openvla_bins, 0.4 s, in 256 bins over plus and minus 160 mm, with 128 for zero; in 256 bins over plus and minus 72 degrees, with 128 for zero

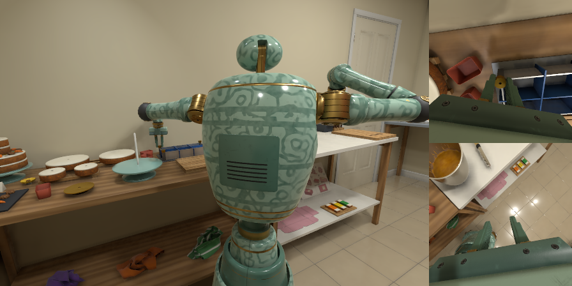R 563 -123 967, 15 80 58, 99 -9 -13, 40. L -363 15 1320, 2 98 22, 100 -4 9, 22. Base. Camera 1222, -3 -97 -22

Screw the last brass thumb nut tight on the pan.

128 128 128 128 128 128 94 129 128 128 130 213 147 1 128 128 128
